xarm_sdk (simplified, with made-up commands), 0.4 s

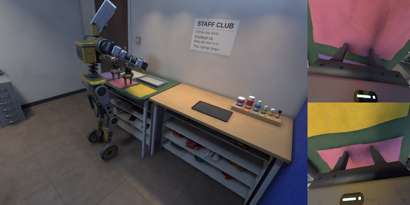R 310 -80 820, 0 0 -100, -99 -15 0, 64. L 285 129 819, 0 1 -100, -99 -16 0, 64. Base. Camera -572 -1420 1451, 61 64 -47, 74 -67 6
right.set_servo_cartesian([310.3, -80.5, 819.9, -179.8, 0.0, -81.4])
right.set_gripper_position(495)
left.set_servo_cartesian([284.7, 129.5, 818.8, -179.7, 0.3, -81.0])
left.set_gripper_position(497)
base.move(0.0, 0.0, 0.0)

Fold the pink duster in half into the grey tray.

right.set_servo_cartesian([310.4, -80.5, 814.8, -179.8, 0.1, -81.4])
left.set_servo_cartesian([284.8, 129.7, 814.2, -179.7, 0.2, -81.0])
base.move(0.1, 0.0, 0.0)
